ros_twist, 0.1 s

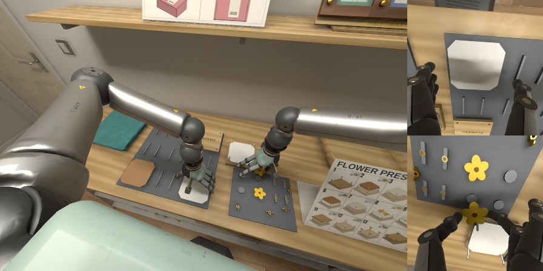R 518 -111 82, 1 0 -100, -40 92 0, 47, tips 0 -34 144, 23 96 134, 0 31 146, -23 97 134. L 376 148 74, 1 0 -100, -7 100 0, 126, tips 0 81 141, 23 -80 143, 0 -80 144, -23 -79 143. Base. Head 19 49. Camera 129 25 690, 62 21 -75, 32 -95 0

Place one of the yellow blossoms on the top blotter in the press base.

right_twist: {linear: {x: 0.141, y: 0.171, z: 0.010}, angular: {x: 0.00, y: 0.00, z: 0.00}}
right_gripper: {position: 0.032}
right_thumb: {thumb_x: 0.000, thumb_y: 0.000, thumb_z: 0.000}
right_index: {index_x: 0.000, index_y: 0.000, index_z: 0.000}
right_middle: {middle_x: 0.000, middle_y: 0.000, middle_z: 0.000}
right_ring: {ring_x: 0.000, ring_y: 0.000, ring_z: 0.000}
left_twist: {linear: {x: 0.000, y: 0.000, z: 0.000}, angular: {x: 0.00, y: 0.00, z: 0.00}}
left_gripper: {position: 0.126}
left_thumb: {thumb_x: 0.000, thumb_y: 0.000, thumb_z: 0.000}
left_index: {index_x: 0.000, index_y: 0.000, index_z: 0.000}
left_middle: {middle_x: 0.000, middle_y: 0.000, middle_z: 0.000}
left_ring: {ring_x: 0.000, ring_y: 0.000, ring_z: 0.000}
cmd_vel: {linear: {x: 0.000, y: 0.000}, angular: {z: 0.00}}
head: {pan: 0.00, tilt: 0.00}
